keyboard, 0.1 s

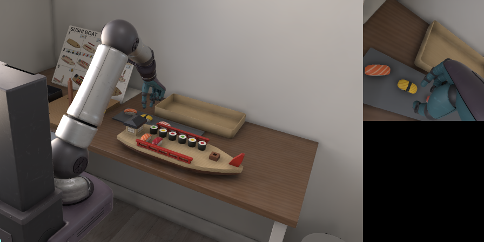R -75 631 1345, -12 98 -17, 55 21 81, 18, tips 15 23 125, 15 70 125, 7 44 74, -10 41 66, -22 39 59. Base. Camera 721, 5 46 89, 100 -10 0

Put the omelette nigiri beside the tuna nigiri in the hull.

> a1 f8 w2 q1 x1
